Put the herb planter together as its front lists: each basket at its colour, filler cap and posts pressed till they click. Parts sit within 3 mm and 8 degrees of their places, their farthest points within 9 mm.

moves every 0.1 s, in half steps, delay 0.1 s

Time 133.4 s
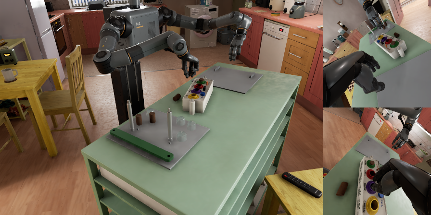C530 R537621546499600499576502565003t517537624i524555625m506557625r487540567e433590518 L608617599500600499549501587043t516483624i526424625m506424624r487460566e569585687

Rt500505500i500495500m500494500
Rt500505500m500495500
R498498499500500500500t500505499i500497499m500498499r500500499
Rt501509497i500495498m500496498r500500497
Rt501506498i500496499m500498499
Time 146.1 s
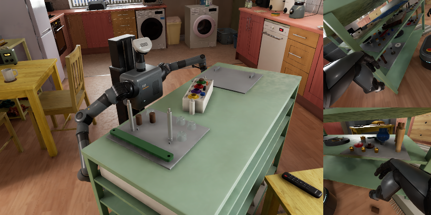C530 R415790508541579545575500433047t516515624i526578625m506578625r487540567e366698570 L588724737492598482467515593043t516483624i526424625m506424624r487460566e503685745

R498526499e497526500 L500526500e500528500
R498534499e500534500 L500534500e500534500
R500542500e502542501 L500542500e500540500
R502550501e503548500 L500550500e501546498
R500554500e506550499 L500554500e501548498
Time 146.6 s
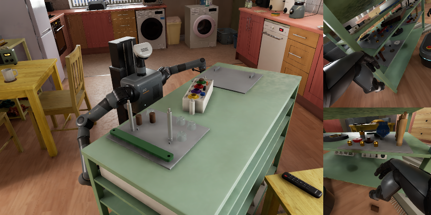C530 R415802508541579545575500433047t516515624i526578625m506578625r487540567e366709569 L588736737492598482467515593043t516483624i526424625m506424624r487460566e503695745

R500546500e503546500 L500546500e500544500
R500540500e500540500 L500540500e500540500
R500540500e500538500 L500540500e500540500
R500538500e500538500 L500538500e500538500
R500536500e499536502 L500536500e500538500
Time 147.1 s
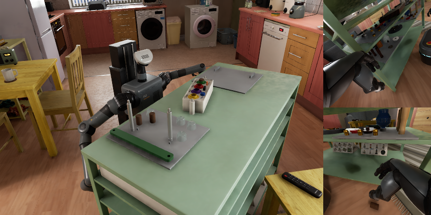C530 R414813508541579545575500433047t516515624i526578625m506578625r487540567e366720569 L588747737492598482467515593043t516483624i526424625m506424624r487460566e503707744

R500538500e500538500 L500538500e500538500
R500540500e500540500 L500540500e500538500
R500538500e500540500 L500538500e500538500
R500536500e500538500 L500538500e500538500
R500536500e500536500 L500538500e500538500
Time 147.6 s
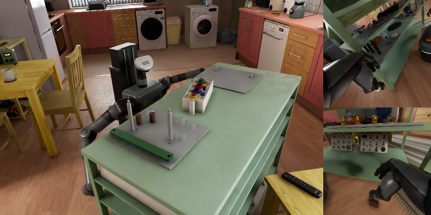C530 R414824509541579545575500433047t516515624i526578625m506578625r487540567e366731569 L588758737492598482467515593043t516483624i526424625m506424624r487460566e503717744

R500538500e500538500 L500538500e500538500
R500538500e498538499 L500536500e500538500
R500540500e500540500 L500538500e500540500
R500538500e500540500 L500538500e500540500
R500540500e500540500 L498540499e500538500
